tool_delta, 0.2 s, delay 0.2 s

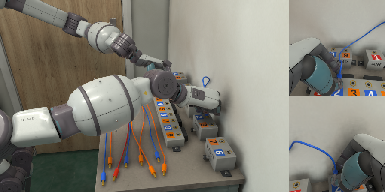R 212 452 720, 29 81 50, 94 -14 -32, 0, tips 22 43 152, 27 69 154, 9 54 87. L 72 472 950, 26 85 -46, -90 4 -44, 0, tips 22 -43 152, 30 -69 155, 9 -54 86. Camera 1372, -1 47 88, 100 2 0

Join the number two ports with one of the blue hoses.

R490500515500499500501t502525491i502476489m500500494 L491499516500499500500t502477492i498525489m500500494
